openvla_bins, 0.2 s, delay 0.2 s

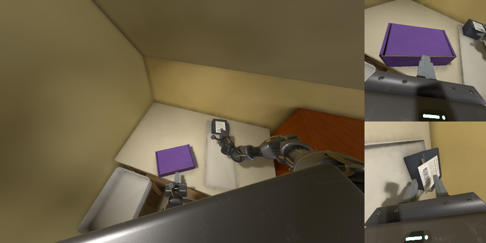R 301 85 942, 11 -36 93, 8 -93 -37, 40. L -31 318 723, 0 -41 91, 100 0 -1, 0. Base. Camera 876, 0 -62 -78

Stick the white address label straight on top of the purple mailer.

129 128 129 128 127 127 1 128 128 128 128 128 128 0 128 128 128
